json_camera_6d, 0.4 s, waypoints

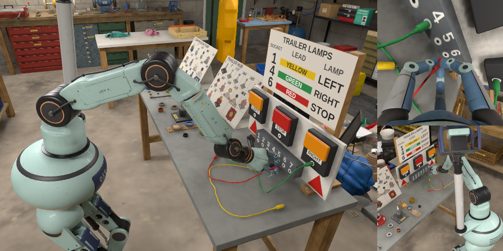R 337 158 1068, 80 32 50, 53 0 -85, 7, tips 0 -13 147, 6 4 144, -12 8 147. Base. Camera 1545, 1 -87 -50
{"arm": {"position": [0.337, 0.158, 1.068], "rotation": [0.267, -0.949, 0.169, 0.531, -0.001, -0.847], "gripper": 0.007, "thumb": [0.000, -0.013, 0.147], "index": [0.006, 0.004, 0.144], "middle": [-0.012, 0.008, 0.147]}, "base": [0.000, 0.000, 0.000]}

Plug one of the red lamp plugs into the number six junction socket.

{"arm": {"position": [0.341, 0.154, 1.067], "rotation": [0.303, -0.936, 0.178, 0.532, 0.012, -0.846], "gripper": 0.000, "thumb": [0.000, -0.009, 0.145], "index": [0.006, 0.004, 0.145], "middle": [-0.009, 0.002, 0.145]}, "base": [0.000, 0.000, 0.000]}
